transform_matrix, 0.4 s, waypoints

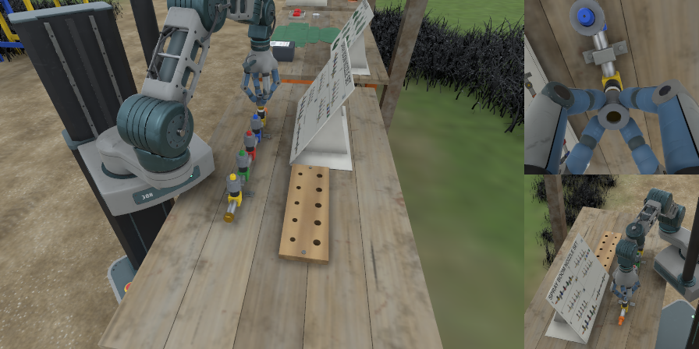R 16 466 129, 0 0 -100, -95 30 0, 28, tips 0 -22 158, 25 0 157, 0 25 157, -22 0 157. Base. Camera 776 -108 588, -61 46 -65, 61 79 -2
matrix: -0.305 -0.952 -0.001 0.016 -0.952 0.305 -0.001 0.466 0.002 0.001 -1.000 0.129; gripper: 0.028; thumb: 0.000 -0.022 0.158; index: 0.025 0.000 0.157; middle: 0.000 0.025 0.157; ring: -0.022 0.000 0.157
base: 0.000 0.000 0.000

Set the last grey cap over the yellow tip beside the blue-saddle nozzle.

matrix: -0.305 -0.952 -0.001 0.017 -0.952 0.305 -0.001 0.466 0.002 0.001 -1.000 0.106; gripper: 0.013; thumb: 0.000 -0.009 0.152; index: 0.003 0.002 0.146; middle: 0.002 0.001 0.146; ring: -0.003 0.002 0.148
